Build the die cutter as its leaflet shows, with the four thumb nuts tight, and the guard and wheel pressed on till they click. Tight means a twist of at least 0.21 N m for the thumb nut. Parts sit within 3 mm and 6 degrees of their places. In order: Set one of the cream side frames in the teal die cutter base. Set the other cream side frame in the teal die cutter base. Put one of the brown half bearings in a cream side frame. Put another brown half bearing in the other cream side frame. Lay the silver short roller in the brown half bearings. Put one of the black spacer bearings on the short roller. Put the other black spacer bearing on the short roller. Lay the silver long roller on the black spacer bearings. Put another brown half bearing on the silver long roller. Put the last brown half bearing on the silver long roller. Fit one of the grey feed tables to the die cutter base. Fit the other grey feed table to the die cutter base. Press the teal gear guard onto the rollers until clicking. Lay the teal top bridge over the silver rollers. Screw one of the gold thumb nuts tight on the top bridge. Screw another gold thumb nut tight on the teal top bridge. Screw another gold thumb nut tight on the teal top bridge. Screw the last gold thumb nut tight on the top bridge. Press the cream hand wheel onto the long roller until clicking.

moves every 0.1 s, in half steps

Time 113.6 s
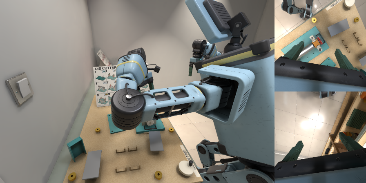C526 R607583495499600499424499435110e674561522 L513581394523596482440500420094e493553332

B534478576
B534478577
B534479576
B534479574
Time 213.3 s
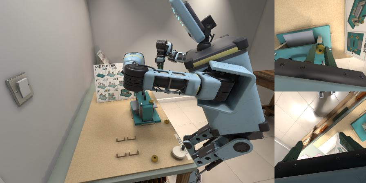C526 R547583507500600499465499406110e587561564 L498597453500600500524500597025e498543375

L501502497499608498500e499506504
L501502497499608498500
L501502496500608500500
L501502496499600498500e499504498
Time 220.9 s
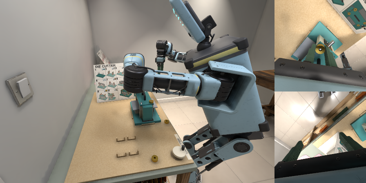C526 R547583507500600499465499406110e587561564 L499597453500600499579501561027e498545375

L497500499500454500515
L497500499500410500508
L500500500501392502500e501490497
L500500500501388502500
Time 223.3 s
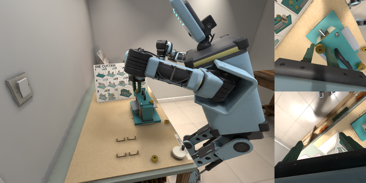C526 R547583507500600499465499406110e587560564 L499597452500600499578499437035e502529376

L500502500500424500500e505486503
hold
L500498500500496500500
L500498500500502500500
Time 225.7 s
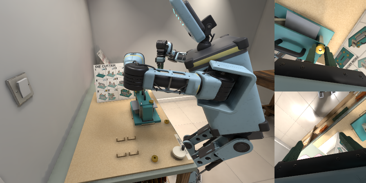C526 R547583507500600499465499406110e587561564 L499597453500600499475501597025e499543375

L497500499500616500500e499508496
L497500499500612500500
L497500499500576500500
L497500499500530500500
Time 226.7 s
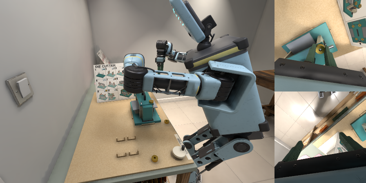C526 R547583507500600499465499406110e587561564 L499597453500600499552501585025e498545375

L500500500500492500514
L499500498500452500510
L497500499500410500500
L498500501500390500500e501490497
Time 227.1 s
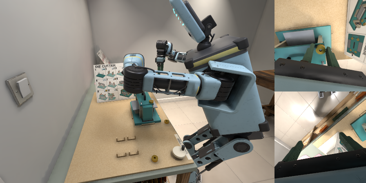C526 R547583507500600499465499406110e587561564 L499597452501600499508501600035e498545375

L500500500500384500500
L502500499499384503500
L502502499498384501500e502486499
L500500500500384500500
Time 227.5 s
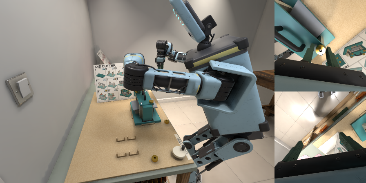C526 R547583507500600499465499406110e587561564 L499598452500600499427501569035e499543375

L498498501501384502500
L500500500500384500500e502488499
L500500500500384500500
L501500502498384501500
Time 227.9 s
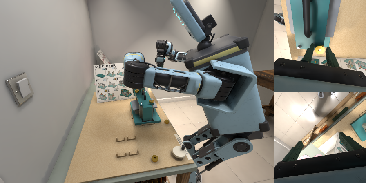C526 R547583507500600499465499406110e587560564 L499597452500600499400500498035e499540375

L500500500498384501500e502488506
L500498500501384502500
L502498499501384502500e503486501
L500498500500384500500
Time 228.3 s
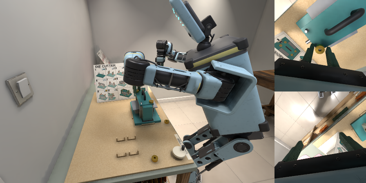C526 R547583507500600499465499406110e587561564 L499597452500600499448499415035e500538375

L500502500500384500500e505484503
L500502500500382500500
L501498502501384502500
L500500500500384500500e504484501
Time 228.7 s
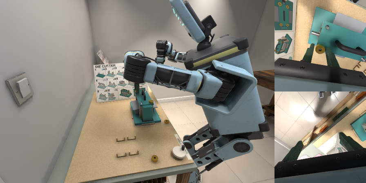C526 R547583507500600499465499406110e587561564 L499597452500600499534499406035e500535375

L500500500500384500500
L500498500500384500500
L500500500500390500478e506480505
L500500500500430500500
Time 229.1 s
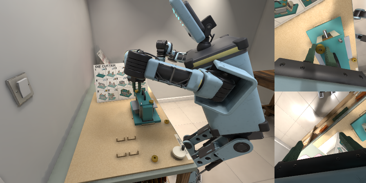C526 R547583507500600499465499406110e587561564 L499597452501600499592499461026e501531376

L500500500500474500500
hold
L500500500500506500500
L500500500500544500500
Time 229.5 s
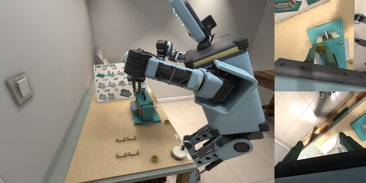C526 R547583507500600499465499406110e587561564 L499597452501600499592499460025e501530376

L500500500500590500500
L500500500500612500500e495518497
L500500500500616500500
L500500500502616499500e496514495
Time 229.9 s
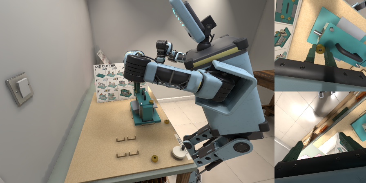C526 R547583507500600499465499406110e587561564 L499597452500600499531499405025e500534376

L500500500502616499500
L500500500500616500500
L500500500499616498500e497510499
L499500498499616498500
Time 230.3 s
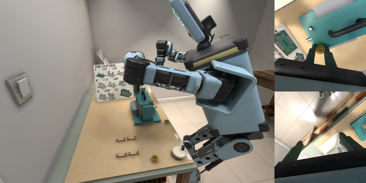C526 R547583507500600499465499406110e587561564 L499598453500600499446499416025e500537375

L499500498499616498500
L499500498499618498500e498510501
L499500498499618498500
L499500498499616498500
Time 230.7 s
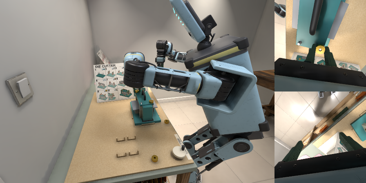C526 R547583507500600499465499406110e587560564 L499598453500600499401500490025e499540375

L499500498499616498500e497514499
L499500498501616497500
L499500498499616498500e499508496
L499500498499616498500
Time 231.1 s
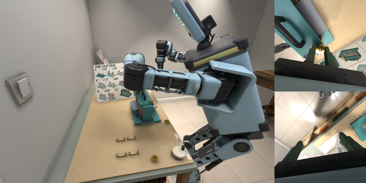C526 R547583507500600499465499406110e587561564 L499598453500600499430500571025e499543375

L499500498499616498500
L497500499499616498500e499504498
L497500499499616498500
L497500499500616500500
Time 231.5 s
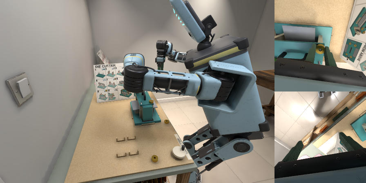C526 R547583507500600499465499406110e587561564 L499598453500600499512501599025e498545375

L497500499500616500500e499506498
L497500499500616500500
L497500499500612500500
L497500499499572498500
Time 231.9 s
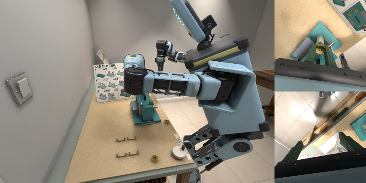C526 R547583507500600499465499406110e587561564 L499598453500600499581501559025e498547375

hold
L497500499500504500500
hold
L500500500
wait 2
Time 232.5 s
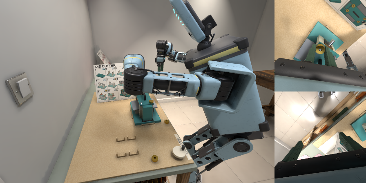C526 R547583507500600499465499406110e587561564 L499598453500600499584500554025e498547375

hold
L497500499500454500515
L497500499500408500510
L500500500501390502500e501492496
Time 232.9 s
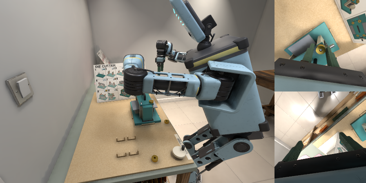C526 R547583507500600499465499406110e587561564 L499598452501600499552500586035e498547375

L500500500501388502500
L500500500498386501500e501492502
L500500500500384500500
L500500500500384500500e501488497
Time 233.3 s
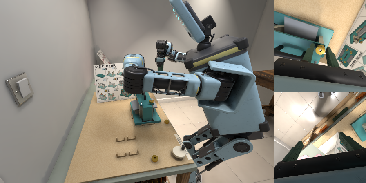C526 R547583507500600499465499406110e587561564 L499598452500600499467501594035e498546375

L500500500500384500500
L500500500498384501500
L500500500498384501500e501492504
L500500500499384503500
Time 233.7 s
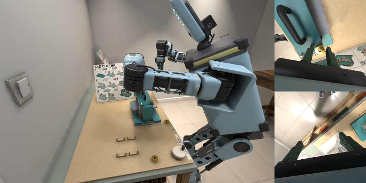C526 R547583507500600499465499406110e587561564 L498598452500600499406501533035e499544375

L503500501501384502500e502486499
L503500501500384500500
L500498500500384500500
L500500500500384500500e501490497
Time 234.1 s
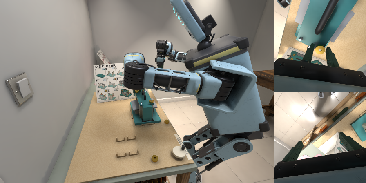C526 R547583507500600499465499406110e587560564 L499598452500600499415500448035e499542375

L500500500500384500500
L500500500500382500500e503486501
L498500501499382503500
L500500500498384501500
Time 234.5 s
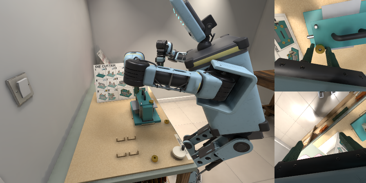C526 R547583507500600499465499406110e587560564 L499598452500600499488499401035e499539375

L500502500500386500500e502486499
L500498500501384502500
L502498499501384502500
L500500500500384500500e504482501
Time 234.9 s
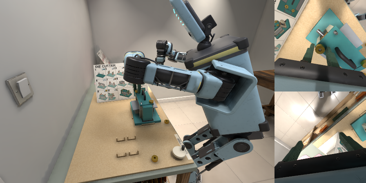C526 R547583507500600499465499406110e587561564 L499598452500600499561499421035e500536375

L498500501500388500478
L500500500500424500500
L502502499500470500500
hold
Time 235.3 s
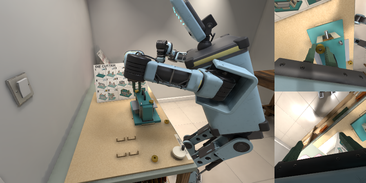C526 R547583507500600499465499406110e587560564 L499598452500600499594499467027e500533375

L500502500500504500500
L500502500500540500500
L500502500500588500500
L500502500500612500500e499514498
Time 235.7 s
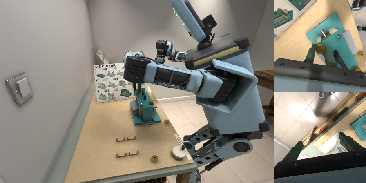C526 R547583507500600499465499406110e587560564 L499598452500600499579499438027e500535375

L500502500500618500500
L500502500499618498500e497510499
L500502500499618498500
L500502500499616498500
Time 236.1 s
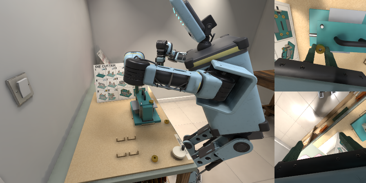C526 R547583507500600499465499406110e587561564 L499598453500600499489499401027e500538375

L499502498499616498500e497516497
L499502498499616498500
L499502498500616500500e498510501
L499502498502616499500
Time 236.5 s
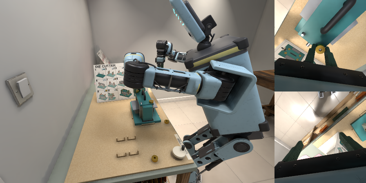C526 R547583507500600499465499406110e587561564 L499598453500600499422499437027e499541375

L499502498501616497500
L499502498499616498500e499510503
L499502498500616500500
L499502498500616500500e499504498
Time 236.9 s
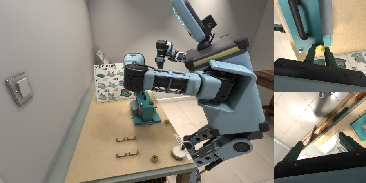C526 R547583507500600499465499406110e587560564 L499598453500600500405500532027e499543375

L499502496500616500500
L499502498499616498500
L499502498499616498500
L497502499500616500500e499506498
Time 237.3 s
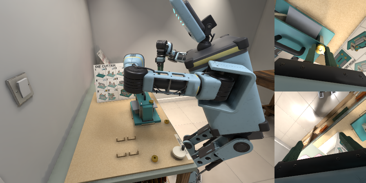C526 R547583507500600499465499406110e587561564 L499598453501600499465501594027e498546375

L497502499500618500500
L497502499500616500500
L497502499500612500500e499504498
L497502499500578500500
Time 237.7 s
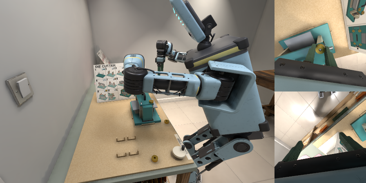C526 R547583507500600499465499406110e587561564 L499598453500600499547501588027e498547375

L497502499500530500500
hold
hold
L497502499500526500500
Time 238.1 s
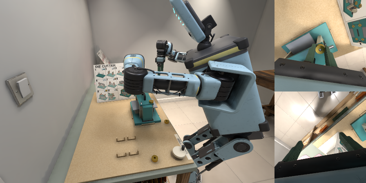C526 R547583507500600499465499406110e587561564 L499598453500600499555501584027e498547375

L497502499500550500500
L497502499500546500500
L497502499499532498500
L497502499499518498500
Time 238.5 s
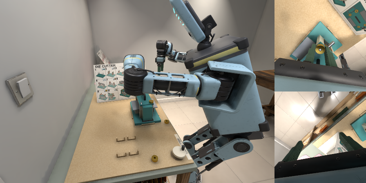C526 R547583507500600499465499406110e587561564 L499598453500600499577501564027e498548375

hold
hold
L497502499500524500500
L497502499500550500500e500498500
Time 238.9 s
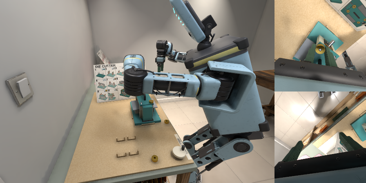C526 R547583507500600499465499406110e587561564 L499598453500600499586500551027e498548375

L497502499500548500500
L497502499500532500500
L497502499500518500500
hold
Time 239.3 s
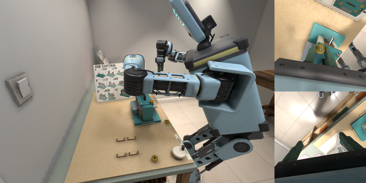C526 R547583507500600499465499406110e587561564 L499598453500600499595500532027e498548375

hold
L497502499500518500500
L497502499500536500500
L497500499500534500500
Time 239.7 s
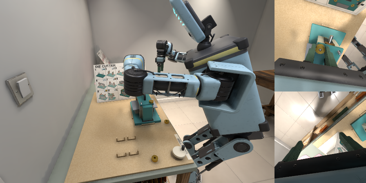C526 R547583507500600499465499406110e587561564 L499598453500600499599500516027e498549375

L497500499500524500500
L497500499500512500500
hold
hold
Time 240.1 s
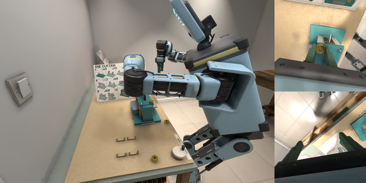C526 R547583507500600499465499406110e587561564 L499598452500600499600500508027e498549375

L498500501500452500514e501488497
L498500501501402502508
L498500501501386502500
L500502500500386500500
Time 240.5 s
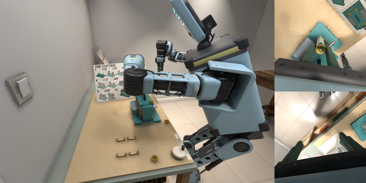C526 R547583507500600499465499406110e587560564 L499598452500600499572500570035e498548375

L500500500500386500500e501490502
L500500500498394501479
L502498499498436501500
L499498498500478500500
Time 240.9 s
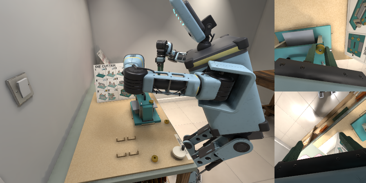C526 R547583507500600499465499406110e587561564 L499598453501600499518501598026e498547375

hold
L499498498500504500500
L499498498500528500500
L499498498500550500500
